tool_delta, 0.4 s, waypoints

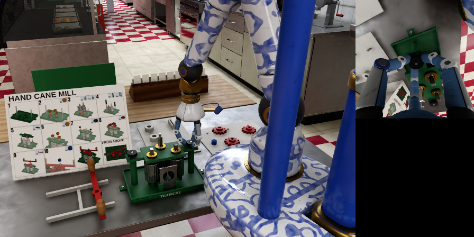R 37 552 941, 1 100 -2, -53 -1 -85, 23, tips 0 -17 146, 19 12 146, -17 9 146. Base. Camera 689, -1 44 90, 100 1 0

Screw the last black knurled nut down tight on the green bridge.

R502499499499499600485t500522487i469482478m528485480 B500500500
